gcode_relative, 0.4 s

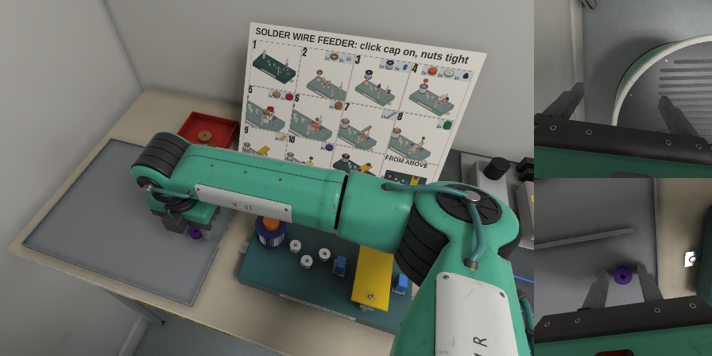R 505 31 881, 0 0 -100, -9 -100 0, 43. L 185 247 432, 16 -1 -99, -20 -98 -2, 110. Camera 262 -185 1434, 58 16 -80, 22 -97 -3

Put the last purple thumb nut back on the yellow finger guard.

T1 G91 G1 X-0.1 Y-0.2 Z-0.4 A0.0 B0.0 C0.0 S2.7
